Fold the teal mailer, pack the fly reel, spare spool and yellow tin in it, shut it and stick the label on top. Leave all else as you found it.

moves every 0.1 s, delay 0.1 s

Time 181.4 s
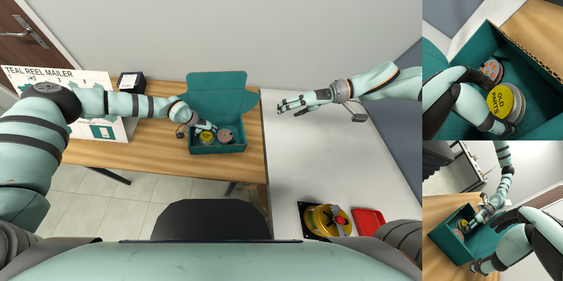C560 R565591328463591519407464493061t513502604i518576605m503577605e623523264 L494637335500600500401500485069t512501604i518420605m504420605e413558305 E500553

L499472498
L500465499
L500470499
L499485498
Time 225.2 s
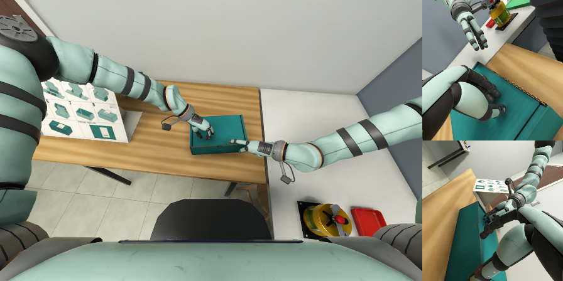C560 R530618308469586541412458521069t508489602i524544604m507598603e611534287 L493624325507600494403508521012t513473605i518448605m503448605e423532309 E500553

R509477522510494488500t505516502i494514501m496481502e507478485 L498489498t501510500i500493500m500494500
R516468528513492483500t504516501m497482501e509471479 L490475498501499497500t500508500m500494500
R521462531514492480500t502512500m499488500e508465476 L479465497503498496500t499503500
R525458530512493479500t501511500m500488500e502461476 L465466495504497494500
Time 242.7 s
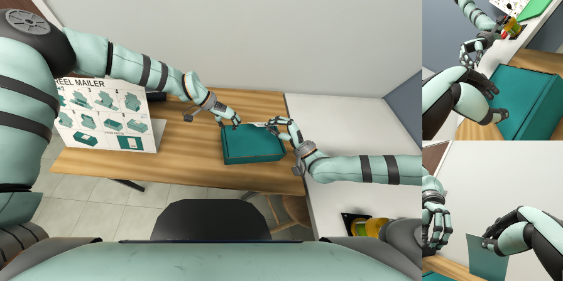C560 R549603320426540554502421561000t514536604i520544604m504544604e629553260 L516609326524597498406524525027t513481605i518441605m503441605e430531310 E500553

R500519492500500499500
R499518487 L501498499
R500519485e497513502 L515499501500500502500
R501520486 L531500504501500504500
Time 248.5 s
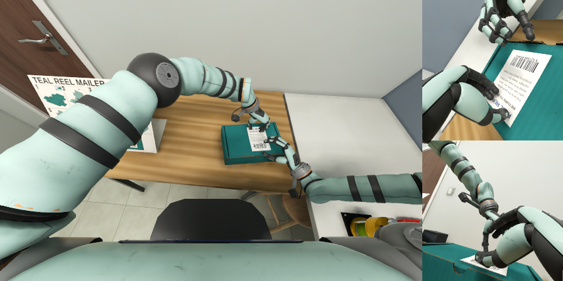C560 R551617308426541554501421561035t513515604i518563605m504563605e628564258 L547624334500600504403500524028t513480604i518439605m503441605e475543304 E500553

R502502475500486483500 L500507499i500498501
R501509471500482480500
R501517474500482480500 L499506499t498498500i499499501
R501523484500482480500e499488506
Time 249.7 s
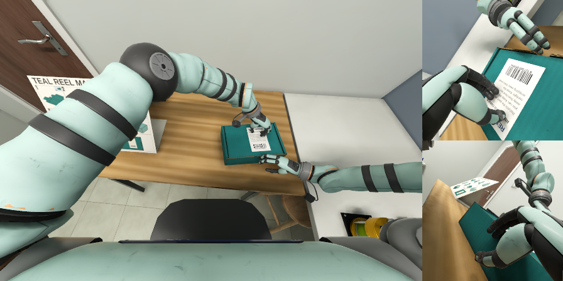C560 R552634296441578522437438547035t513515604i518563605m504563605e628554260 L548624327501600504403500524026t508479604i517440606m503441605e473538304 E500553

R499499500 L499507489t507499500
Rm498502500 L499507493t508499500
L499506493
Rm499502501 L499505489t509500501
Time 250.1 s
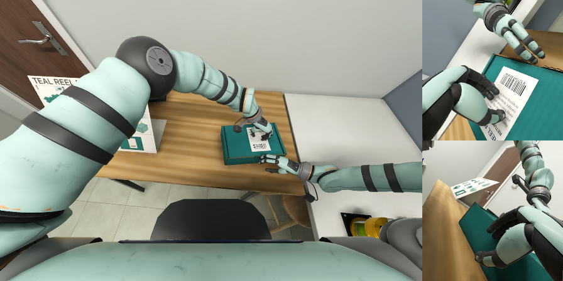C560 R552634297441578522437438546034t513515604i518563605m504562605e628554260 L548624324501600504403500524025t508479604i518442605m503441605e474537304 E500553

Rm499502501 L499503483t509500501
L499503479t509501501i500498501
L500503478
L500505483i500497501
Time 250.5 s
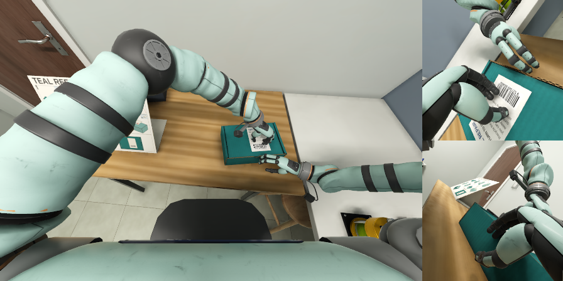C560 R552634296441577522437438546035t513515604i518563605m504563605e628554260 L548624318501600504403500524024t515479605i518442605m503441605e473534303 E500553

Rm499502500 L499507489t503501500
L499507493
Lt503500500
Lt502500500i501498500
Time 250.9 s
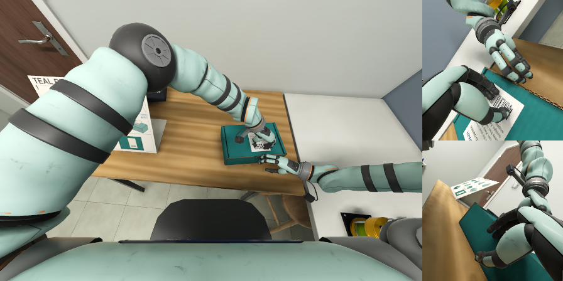C560 R552634297441577522436438546035t513515604i518563605m503563605e628554260 L549624314501600504403500524026t515480605i517442606m503441605e474533303 E500553

L498507497
Lt501499500
Lt501499500i501498500
R500498500t500497500i500503500m499506500 L499505498t501503500i500495500m500497500
R500495496t500491500i500509500m498513500 L499499498t501510500i500488499m500491500
R500491491t500486500i500514500m498518500 L497491498t501518500i500480499m500486500
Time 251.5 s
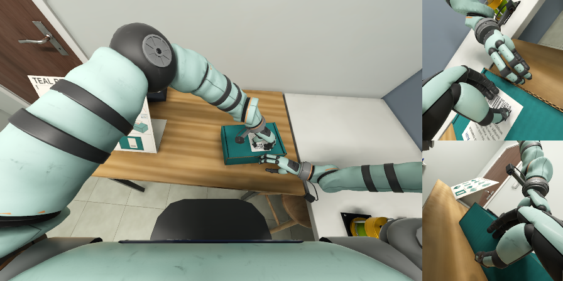C560 R552633296441578522436438546037t513514604i518564605m503564605e628554260 L549624313500600504403500525028t514481604i518439605m503440605e474532303 E500553

R501481491t500485500i500515500m499522499 L492477498500500498500t500525499i500478499m500483500
R504471494m501510499 L483467497500500496500t498516500i500487500m500485500
R508465498m502502500 L471466496500499494500t498507500i500496501
R512462502 L461470495500498492500t498500500
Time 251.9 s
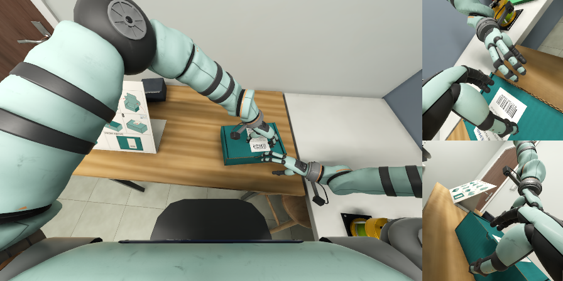C560 R554624293441578522437439547070t513499604i518580605m502585605e630547254 L543614312505600504403504524071t514503604i518417605m503422605e468525303 E500553

R518463506m501497500 L455476496500498491500
R523466509m500498500 L452480496499498491500
R527469512m500499500 L451484496499498491500
R530471513 L451486495499498491500
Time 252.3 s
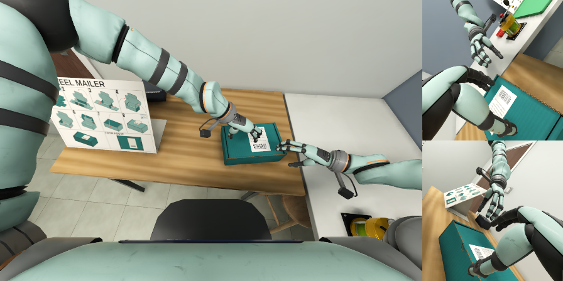C560 R564609297441578522436439547070t513498604i518581605m504581605e631533244 L525604311518598504404517521071t513502604i518419606m503419605e443519307 E500553

R530475514 L451489495499498491500
R529479514 L453490495500499491500
R526484513 L459493496500499493500
R522489511 L467495497499499495500
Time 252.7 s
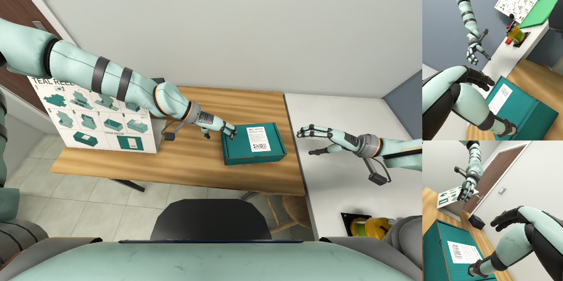C560 R577599303441578522437438547070t513498604i518581605m503581605e631528236 L505599310532595505406530518071t513502604i518419606m503419605e413524303 E500553

R513494506 L481497498499499497500
L494499499500500499500
hold
hold
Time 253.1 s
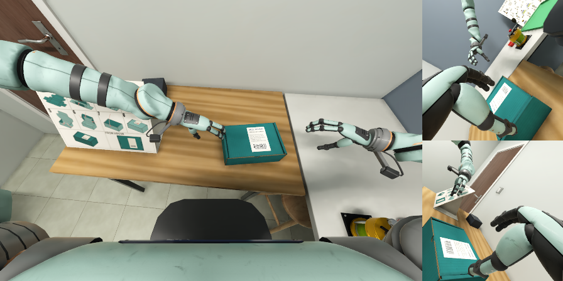C560 R582597305441578522437438547070t513498604i518581605m503581605e630527236 L498599310535593505408534517071t513502604i518419606m503419605e402527299 E500553

hold
R498498499
R498497499 L498499499
R498497498 L498499499
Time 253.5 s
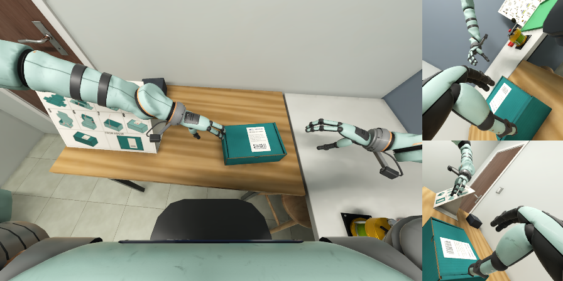C560 R582597305441577522437438547070t513498604i518581605m503581605e630527236 L498599310535593505408534517071t513502604i518419606m503419605e402527299 E500553

R498498498
hold
hold
hold
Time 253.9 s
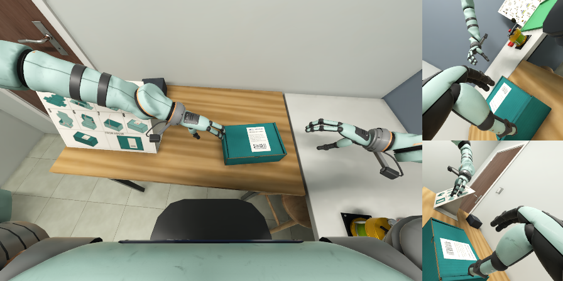C560 R582597305441577522437438547070t513498604i518581605m503581605e630527235 L498599310535594505407534517071t513502604i518419606m503419605e402527299 E500553

hold
hold
hold
hold
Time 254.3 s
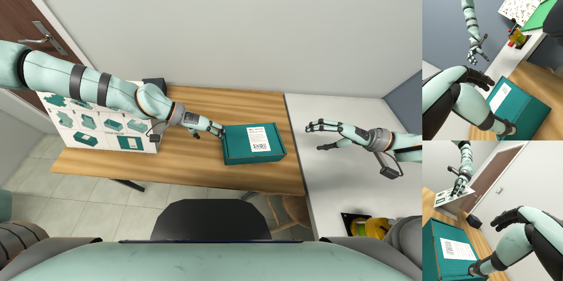C560 R582597305441577522437438547070t513498604i518581605m503581605e630527235 L498599310535594505407534517071t513502604i518419606m503419605e402527299 E500553

hold
hold
hold
hold
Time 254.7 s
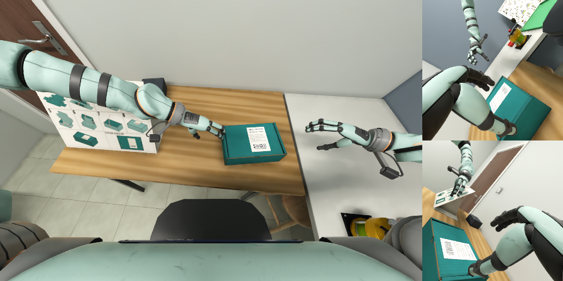C560 R582597305441577522437438547070t513498604i518581605m503581605e630527235 L498599310535594505407534517071t513502604i518419606m503419605e402527299 E500553

done
